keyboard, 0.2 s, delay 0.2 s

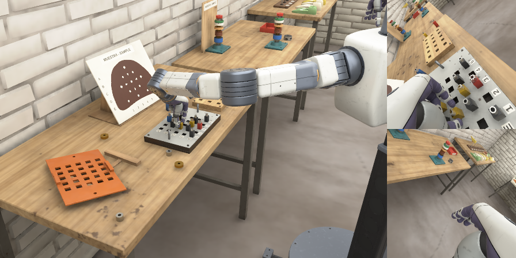R 772 398 1666, 0 100 0, 2 0 100, 96, tips 15 -12 123, 21 106 124, 4 106 125, -13 107 122, -28 104 102. L -46 676 1249, 0 100 0, -43 0 -90, 11, tips 15 -29 124, 16 -66 125, 7 -44 65, -10 -41 58, -22 -40 52. Base. Camera 726, 0 49 87, 100 0 0

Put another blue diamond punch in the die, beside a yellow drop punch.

L> r19 z2 middle 0 0 1 ring 0 1 1 little 0 0 2
